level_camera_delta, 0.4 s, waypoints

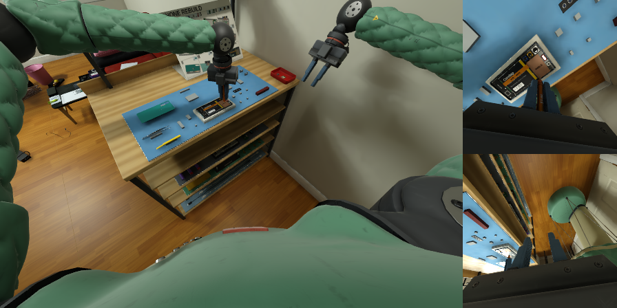R 305 347 573, -39 87 -31, 62 0 -79, 34. L -33 419 580, 0 100 -1, 97 0 -24, 12. Base. Camera 504, 0 83 55, 100 0 0

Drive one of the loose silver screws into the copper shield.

R500500500 L500500500500398500488 B500500500
